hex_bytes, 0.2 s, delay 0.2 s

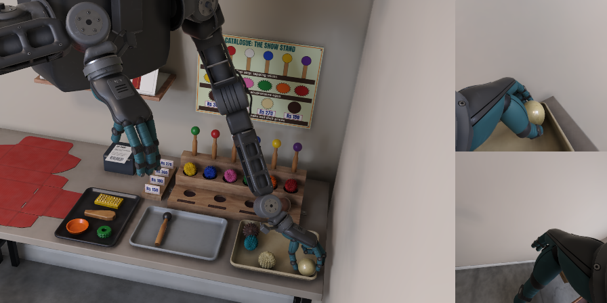R -132 503 791, 0 100 0, 68 0 -73, 96, tips 15 -12 123, 21 106 124, 4 106 125, -13 107 122. L 318 1136 1183, 19 95 -25, -95 24 20, 51, tips 17 -15 125, 21 -81 125, 4 -80 126, -10 -40 66. Base. Camera 1170, 4 53 85, 100 -7 0

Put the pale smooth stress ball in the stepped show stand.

80080080080080080000080080080080080080080080080080080080080D7FB7D5800800800A02800800800800800800800800800800800800800800800
